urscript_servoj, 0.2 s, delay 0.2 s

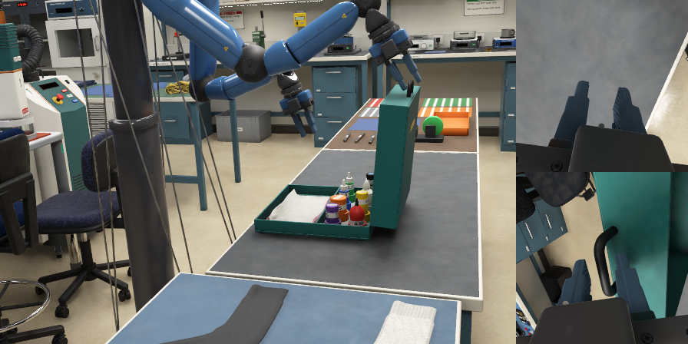R joints -11 43 79 -5 -93 99, 740 -111 374, 48 0 -88, -88 0 -48, 28. L joints -11 -15 126 -4 -91 -80, 403 167 183, 34 0 -94, -94 1 -34, 28. Torso joints 832. Base. Camera 870 -1621 586, -33 90 -28, 94 32 -6
servoj([-0.1869, 0.7440, 1.3844, -0.0883, -1.6309, 1.7282]) # right
rq_move(179) # right
servoj([-0.1978, -0.2654, 2.1965, -0.0694, -1.5867, -1.3909]) # left
rq_move(179) # left
set_torso([0.832])
set_base([0.000, 0.000, 0.0000])

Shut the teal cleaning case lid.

servoj([-0.1848, 0.7443, 1.3656, -0.0869, -1.6109, 1.7282]) # right
rq_move(195) # right
set_base([0.000, 0.000, -0.0001])
